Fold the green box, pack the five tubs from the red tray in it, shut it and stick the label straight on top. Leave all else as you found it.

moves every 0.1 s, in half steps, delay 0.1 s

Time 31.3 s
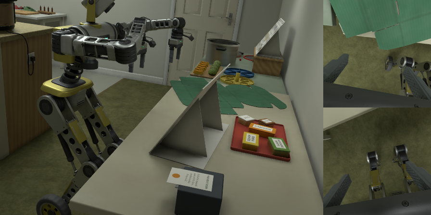C522 R477611638500600500463500407110e470576569 L527614722500600500463500407110e472574766

hold
R500496500 L500496500
R500486500e500486500 L500486500e500486500
R500472500e500472500 L500474500e498468500
R500462500e500462500 L500462500e502468500
R500452500e500456502 L500452500e508480496
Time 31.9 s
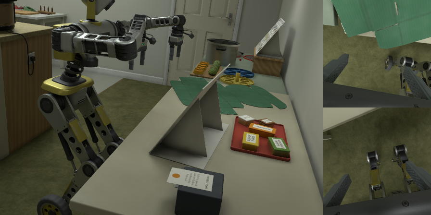C522 R477606638500600500463500407110e470570569 L527608723500600500463500407110e472570766

R500454500e500458502 L500454500e506472498
R500462500e500462500 L500460500e502464500
R500464500e500462500 L500462500e500460500
R500462500e500460500 L500462500e500462500
R500464500e500464500 L500464500e500462500
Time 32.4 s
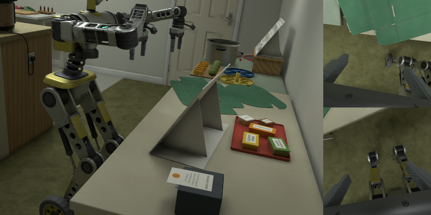C522 R477594638500600500463500407110e470559570 L527596723500600500463500407110e473560766

R500464500e500464500 L500464498e500460500
R500460500e500460500 L500460498e500460500
R500458500e500458500 L500458500e500460500
R500458500e500458500 L500458500e500462500
R500460500e500460500 L500462500e500460500
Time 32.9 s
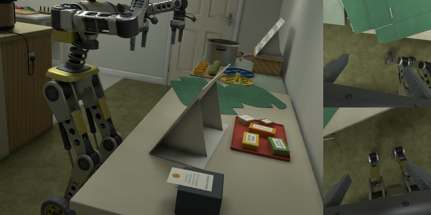C522 R477583638500600500463500407110e470548570 L527585722500600500463500407110e473549766

R500464500e500462500 L500464500e498456500
R500472500e500468498 L500470500e494446502
R500484500e500478498 L500484500e494456502
R500494500
hold
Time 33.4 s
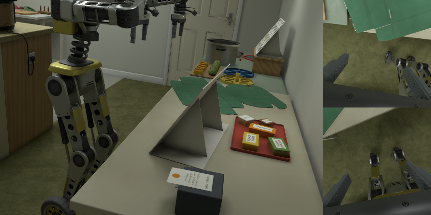C522 R477576638500600500463500407110e470541569 L527579722500600500463500407110e472539766

hold
hold
hold
B502500503
B507500512
B515500525
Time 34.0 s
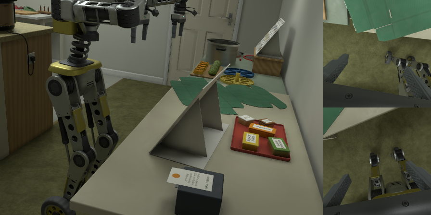C522 R479576639500600500465500406110e472541570 L527579724500600500464500407110e471539767

L502500502 B524501539
B531502551
B536502561
R500500502 L500500502 B540502567
R500500502 B542503571
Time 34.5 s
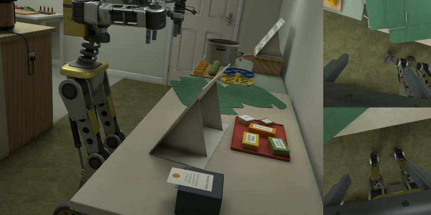C522 R497576649500600500484500401110e504541580 L527579742500600500484500401110e463538772

B543503572
B541503570
B538502565
B534502557
B528501547
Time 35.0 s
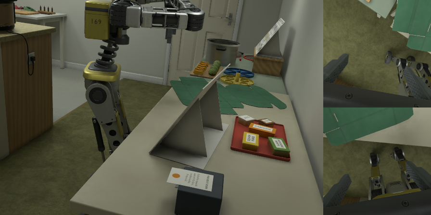C522 R515576665500600500508500400110e535541597 L522579762500600500508500400110e453537776

B520501535
L498500498 B512500521
R498498498 B505500508
L500498498
L502498498
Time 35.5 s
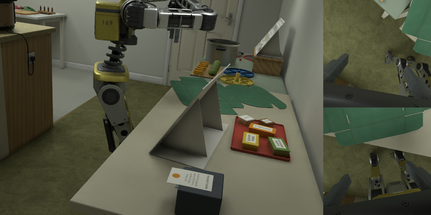C522 R521576672500600500518500402110e550541609 L519579769500600500517500401110e448538777

R500500500
hold
hold
L502506492500500500464
L518542455496496496500
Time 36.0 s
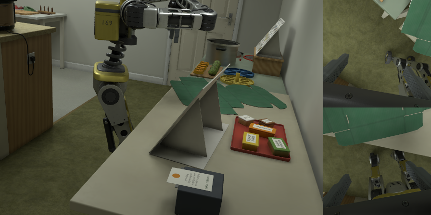C522 R520576671500600500517500402110e550541608 L519579769500600500517500401110e449540778

L533578414495492490460
L536584388493496490465
L531572375491500489460
L519560367493504490461
L507548372495506490500
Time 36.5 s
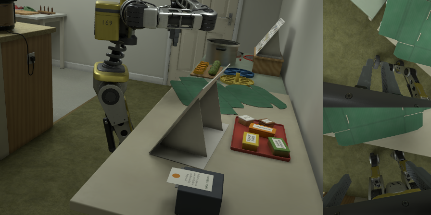C522 R520576672500600500517500402110e550541609 L527599738509599494519492402000e462565775

L502526420494506494500
L499508474
hold
L500500502500500500500
hold
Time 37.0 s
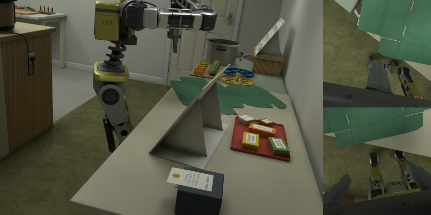C522 R520576672500600500517500402110e550541609 L528603728512599491516489402000e465571772

hold
R498500500500500502500
R492500502502502504500
R486502503503506510500e503500490
R478502503505510516500e503502486
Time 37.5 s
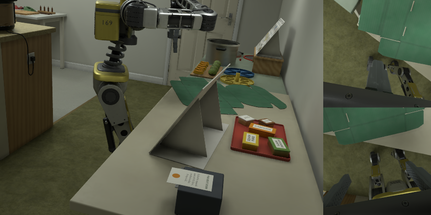C522 R519576672496600501515502401110e550541608 L528603728512599491516489402000e465571772

R472500503507514522500e503506482
R464498504509518528500e503506478
R458492508508522532500e503504476
R451488509508526538500e503506476
R447480509508530546500e503510472
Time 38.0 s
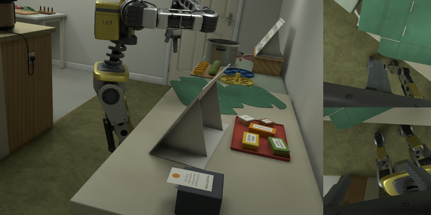C522 R508575673469595512494510401110e551542602 L528603728512599491516489402000e465570772

R445470511505534552500e504508466
R445458515505538556500e502508464
R449444519503544562500e500508464 L500498500
R459432522498548570500e500510456
R473420525494550576500e498514456 Le498500502
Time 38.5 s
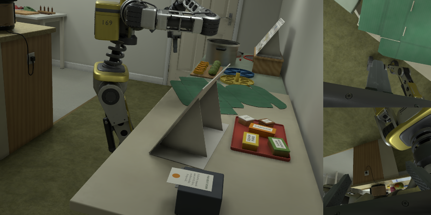C522 R494562678432565534453497412110e552544592 L528603728512599491516489402000e466571773

R489410527492552582500e497518452
R508404530487556587500e493514452
R532404532483558591500e493514450 Le498498500
R556408531481556595500e491514447
R585418528479556601500e489514449
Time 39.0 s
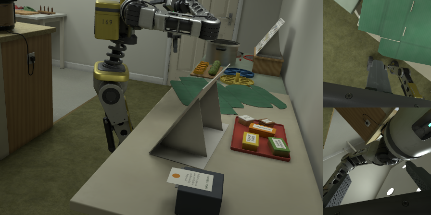C522 R499536686428510569442436449110e550547579 L528603728512599491516490402000e465571773

R611430522478558605500e485512447 Le498496500
R630452513478558607500e481516445
R642478501478556609500e481512449
R651508488478556611500
R654536472478556611500
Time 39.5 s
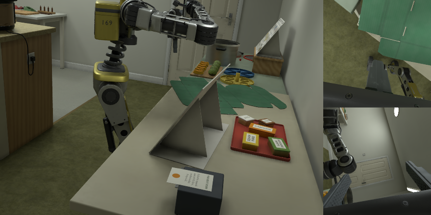C522 R531525689478481596507402482110e546549567 L528603728512599491516490402000e465571772

R647560456480556609500
R631586441482556607500
R612606428483558603500
R589618415483558599500
R561626403483558595500
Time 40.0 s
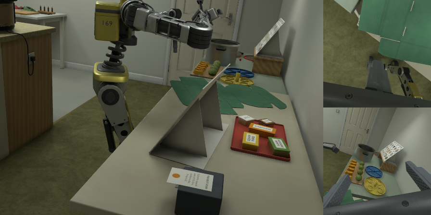C522 R569551671543516589584456468110e538552551 L528603728512599491516489402000e466571772

R536628396481556589500
R512622392480554583500
R490614393480554577500
R471604396478550571500
R457590400479546563500
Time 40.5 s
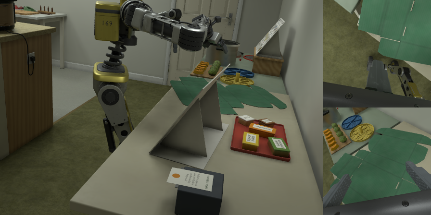C522 R571584642548569555568510428110e529552542 L528603728512599491516489402000e466571772

R449574405477542557500
R444560415477538551500
R444546425480534545500
R445536433480528537500
R451526443482524531500
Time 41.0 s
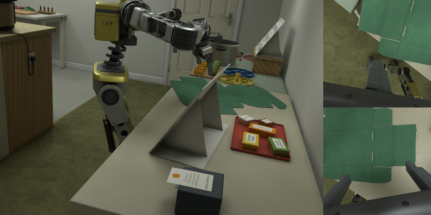C522 R556599619523594524531517406110e523551536 L528603728512599491516489402000e466571772

R458518456485520525500
R466512464487514519500
R475508475491510516500
R485504485495506510500
hold
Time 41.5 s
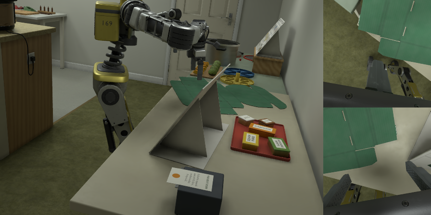C522 R547603610509599513516511402110e520551534 L528603728512599491516490402000e466571772

hold
R552520509496498502460 L552520507502502502500e541518484
R601540517494494504460 L601540513504504504500e582528468
R621550522494494506460 L623548514506506506500e596528459
R619548522494494504460 L619546514506506506500
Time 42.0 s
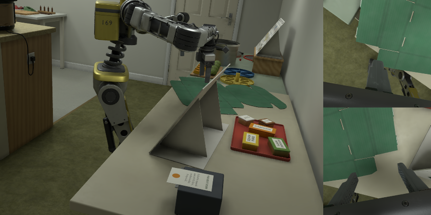C522 R565610613505599509518508402070e530554543 L546610730508599493514492401000e480576767

R615546522492494502460 L617544514506506504500
R615548522492494502460 L617548516506506504500
R611556520494494502470 L611558516506506504500
R601564517496494502500 L603564513506506504500
R581568514496496502500 L584568510506506502500
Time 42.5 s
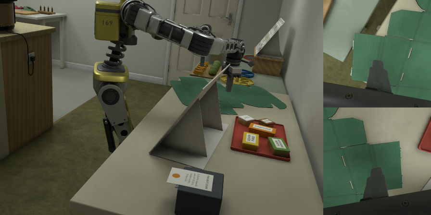C522 R595625619501600503524503403000e544561566 L576625735502600497508497400000e505578750

R565570511494496502500 L568570510504504502500
R554570511494496500500 L554570507504504502500
R530562508 L530562502
R510552507 L508552496
R502538504 L500540498
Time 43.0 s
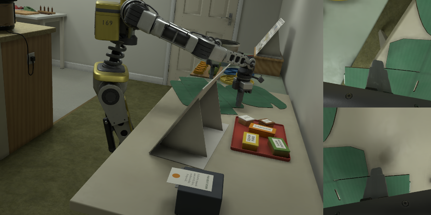C522 R606641621499600499526500403000e547567584 L588641736499600500505500400000e516576737

R502524502 L500526500
R500512500 L500512502
L500508500
hold
hold
R501506512 L505506488
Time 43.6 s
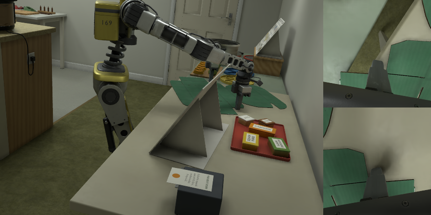C522 R606644621500600500526499403000e546569586 L588644735500600500505500400000e517577734

R501502524 L507502476
R501502526502498500500 L507500474
R499500512502498498500 L503500490498500498500
R500498508505498486500e498494464 L502498494499500486500
R500498508507500474500 L502498494499500474500
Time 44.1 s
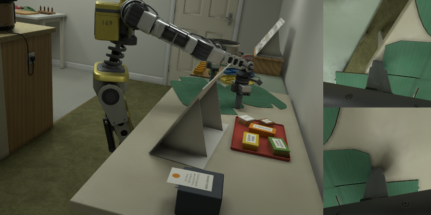C522 R606644624502600499526499403000e546569585 L588644733501600501506501400000e515579736

R500498508510500470500 L500496494500500468500
R498498508510498470500 L500496494500500466500
R498498508510498468500 L502498494500502468500
R498498508512500469500 L502496494498500468500e452516536
R498498508512504471500 L502496494498496466500
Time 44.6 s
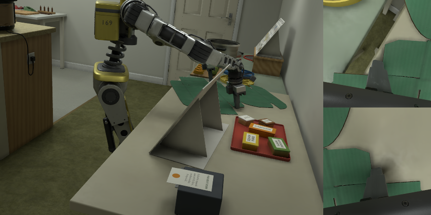C522 R606643624528596505526498403000e543569572 L588644733528596503506501400000e503586745

R498498508513510473500 L500498492496490470500
R497498510515518485500 L500498492491482482500
R495498510516522497500 L501498490486476491500
R495496510520520503500 L500496492480480497500
R495494510522514507500 L501494490478488499500
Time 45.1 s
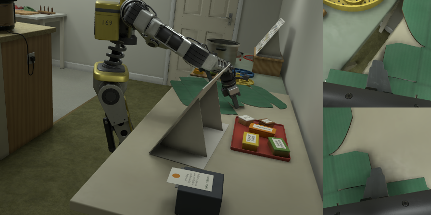C522 R606643624546588510510506401000e539572564 L588643733547588504521493403000e493590750

R497488512517498513500 L501488490480502507500
R499484514513482519500 L503484486481516515500
R501472520511480523500 L505472482483518519500
R499462528511486525500 L505464474483516521500
R494454544509490520500e521476523 L506454460487510517500
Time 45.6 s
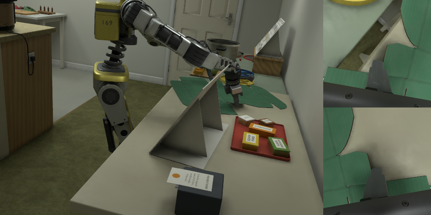C522 R606638626530593523514520403000e540569564 L589638731536592487517479404000e499585749

R491452556507494512500 L509452446491504510500
R488460569508498506500 L510462432490502503500
R490472570510500503500 L510472430488500501500
R490486574514500503500 L510486428486500499500
R490502574514500503500 L512502429488500497500
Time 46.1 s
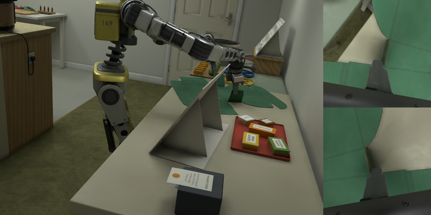C522 R603628642521592532515529405000e544567572 L591628715530592476515470406000e505585744

R490520568 L512520433492500498500
R491534560 L509534438
R491546550e504516546 L507548450
R494552540 L506552460
R497542524 L503542476
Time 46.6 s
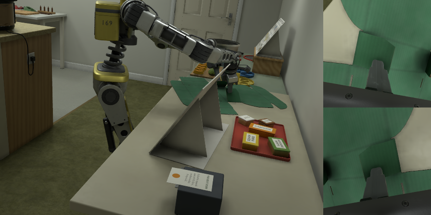C522 R601636658520591536515533407000e545572585 L594636699531591471515466407000e508589734

R497526512 L501526488
R500512504 L500512498
hold
hold
R505456478 L499454522e503480526
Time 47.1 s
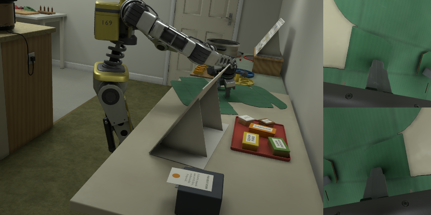C522 R600640661520591536515533407000e545573587 L594641697531591472515466407000e508590733

R512412455 L499408550502500502500
R524402429492500498500 L500400580510500503500
R521422411482498499500 L493420596518500503500
R489452403480496503500 L457452592520504507500
R445478405480496507500e478468419 L414480576515506513500
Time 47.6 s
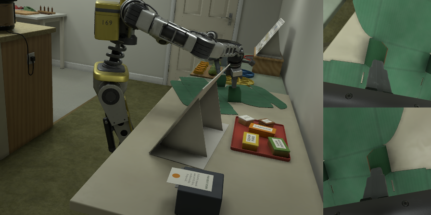C522 R604621644521594528516525405000e545562571 L592620715529593480515475404000e506580747

R412496413482494509500 L387500554513506515500
R396506426483492511500 L376508538513506515500
R387514440483492511500 L371514523511508517500
R382516450483494511500 L367520513511508517500
R380524454483494513500e466496454 L369530507511506517500e424486544
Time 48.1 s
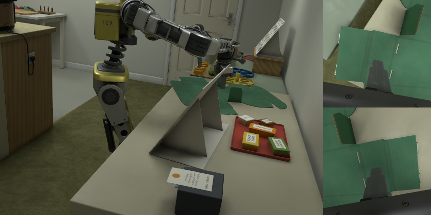C522 R578621623512598513521511403000e536559551 L560621726515598491511489401000e485581762

R386538456485492513500e470500464 L376542506511506517500
R404564463485492513500 L390564504509508518500
R425584470485494513500 L410582501509508517500
R459578486489496509500 L448578497505504510500
R486558499 L484558495
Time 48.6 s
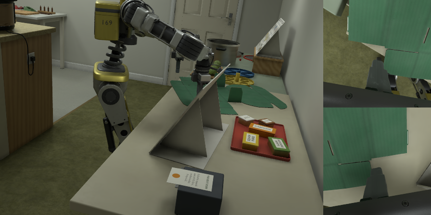C522 R553637613501600500526500403000e531564547 L531637727501600500506500400000e470580767

R498540504 L500538496
R500526502 L500524498
R500512500
hold
hold
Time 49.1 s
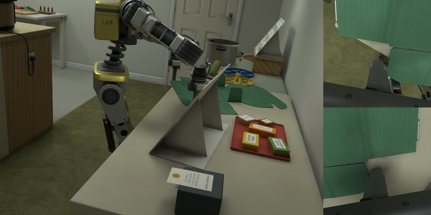C522 R552644613500600499526499404000e531567548 L530645727500600500506500400000e470582766

R495506512 L501500486
R491502522 L501500474
R491502524 L501500480
R495500512502500498500 L500498494500502498500
R498500508507500488500 L500496494499502486500
